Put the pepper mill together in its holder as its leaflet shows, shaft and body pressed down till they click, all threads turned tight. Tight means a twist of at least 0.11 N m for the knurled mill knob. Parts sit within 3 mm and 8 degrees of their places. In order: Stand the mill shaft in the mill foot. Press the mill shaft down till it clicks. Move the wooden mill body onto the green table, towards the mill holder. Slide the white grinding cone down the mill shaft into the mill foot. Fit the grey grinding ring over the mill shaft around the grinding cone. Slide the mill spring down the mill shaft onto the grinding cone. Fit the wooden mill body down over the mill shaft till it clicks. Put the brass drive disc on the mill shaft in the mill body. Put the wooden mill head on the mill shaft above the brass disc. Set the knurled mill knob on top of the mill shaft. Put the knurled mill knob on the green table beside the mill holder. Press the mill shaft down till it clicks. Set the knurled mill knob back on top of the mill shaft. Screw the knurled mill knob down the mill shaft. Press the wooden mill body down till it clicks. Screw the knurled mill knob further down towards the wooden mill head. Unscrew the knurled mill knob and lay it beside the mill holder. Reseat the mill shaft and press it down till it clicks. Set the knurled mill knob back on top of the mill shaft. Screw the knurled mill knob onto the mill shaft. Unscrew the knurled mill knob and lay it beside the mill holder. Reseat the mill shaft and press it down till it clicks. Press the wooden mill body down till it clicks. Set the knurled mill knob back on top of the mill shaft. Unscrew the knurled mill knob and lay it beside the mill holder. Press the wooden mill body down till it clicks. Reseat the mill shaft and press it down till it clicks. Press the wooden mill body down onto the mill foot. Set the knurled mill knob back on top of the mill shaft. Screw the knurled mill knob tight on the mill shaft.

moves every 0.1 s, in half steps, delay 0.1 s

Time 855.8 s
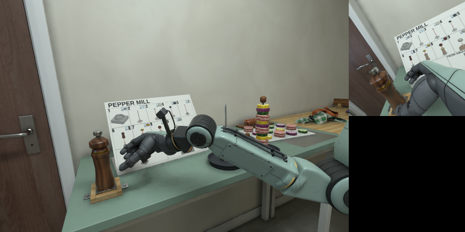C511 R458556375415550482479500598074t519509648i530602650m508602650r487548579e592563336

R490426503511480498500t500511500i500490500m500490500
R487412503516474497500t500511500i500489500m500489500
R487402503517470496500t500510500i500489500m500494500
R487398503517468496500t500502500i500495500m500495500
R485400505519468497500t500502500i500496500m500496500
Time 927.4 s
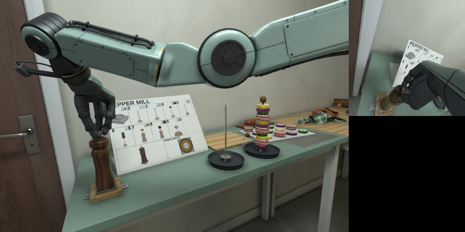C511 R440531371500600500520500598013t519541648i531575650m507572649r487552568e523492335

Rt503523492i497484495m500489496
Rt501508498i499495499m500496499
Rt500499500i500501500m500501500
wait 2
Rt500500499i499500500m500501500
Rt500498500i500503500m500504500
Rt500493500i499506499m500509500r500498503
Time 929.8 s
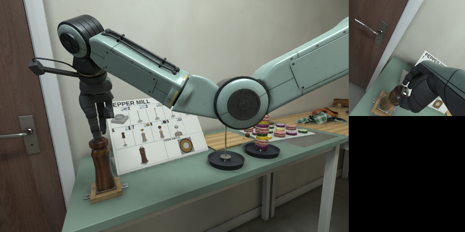C511 R440531371500600500465500594035t520529649i531583650m508583650r487548579e531513337

R501500502500420500500
R501500502498418501500
R501500502498418501500
R500500503497418500500
R498500501497416500500
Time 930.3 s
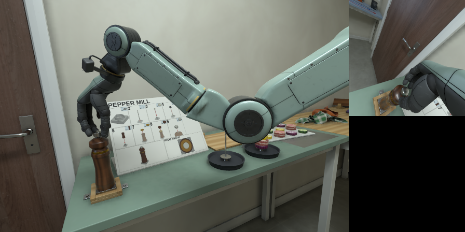C511 R441531372500600501407500536035t520529649i531583650m508583650r487548579e539523350

R498498501497416500500
R498498501497418500500
R500498503496424501500
R501498502496430501500
R500498500497434500500
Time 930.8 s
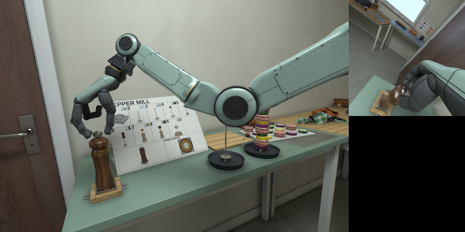C511 R440531372500600501406500466035t520529649i531583650m508583650r487548579e538515360

R498498501499440498500
R500498500497448500500
R500498500497458500500
R500498500500476500500
hold
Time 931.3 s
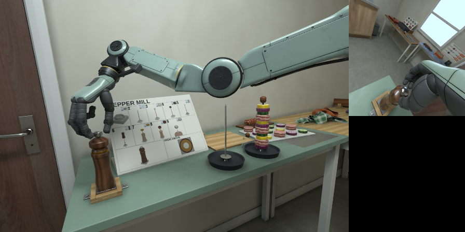C511 R440531372500600500437500422035t520529649i531583650m508583650r487548579e532497367

R502500499
hold
hold
hold
hold
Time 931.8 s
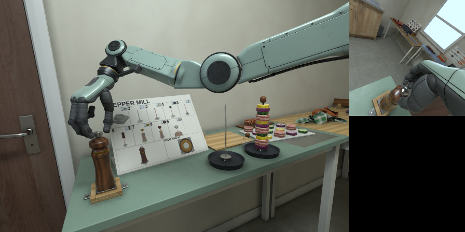C511 R440531372500600500439500420035t520529649i531583650m508583650r487548579e531496367

R500502500
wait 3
Rt500504500i500497500m500496500
Rt500506500i500495500m500495500
Rt500506500m500495500
Rt500505500i500495500m500495500
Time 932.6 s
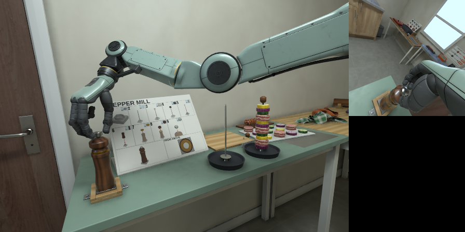C511 R440531372500600500439500420027t520534649i531579650m508579650r487548579e531496367

Rt500505500i500495500m500495500
Rt500505500i500495500m500495500
Rt499500500i500498500m500495500
Rt500507498i499497499m500497499
Rt502521493i499491497m500492496r500501497
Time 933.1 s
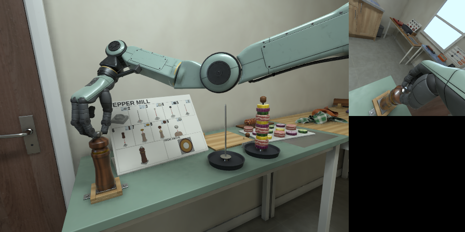C511 R440531372500600500439500420019t520536650i531575650m508573651r487548579e531496367

Rt504534487i498485495m500487493r500500496
Rt504535485i498484494m499484492
Rt504534486i497483494r500500497
Rm499483492r500500497
Ri497482494r500500497
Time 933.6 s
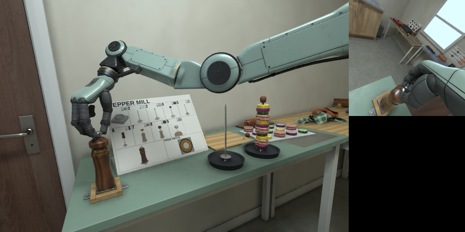C511 R440531372500600500439500420014t520540648i531574650m507573650r487548575e531496367

Rm500484492r500501497
R500496500r500501497
R500492500
R500490500r500501497
R500492500
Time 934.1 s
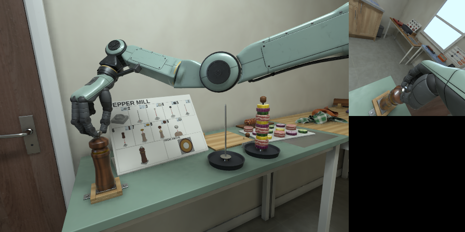C511 R440530372500600500439500420014t520540648i532573650m509573650r487549570e531495367

hold
Rr499502499
hold
R500504500
R500508500
R500508500
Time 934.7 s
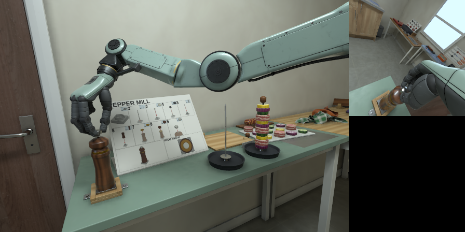C511 R440530372500600500439500420014t520540648i532573650m509573650r486552568e531495367

R500504500
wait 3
R500504500
R500506500
R500510500
R500512500
hold
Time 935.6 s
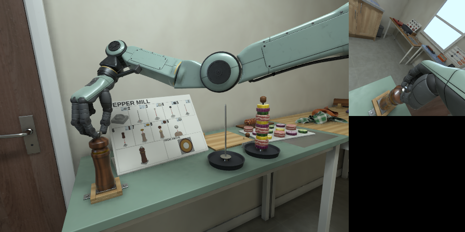C511 R440531372499600500439500420014t520540648i532573650m509573649r486552568e531496367

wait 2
R501512502
R503514500t505534486i496483493
hold
R500514500
hold
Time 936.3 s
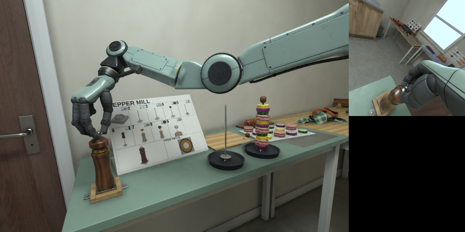C511 R440531372499600500439500420014t520540649i532573649m509572649r486552568e531496367

hold
R500516500
R500518500
R500520500
R500522500
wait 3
R500516500
R500512500
hold
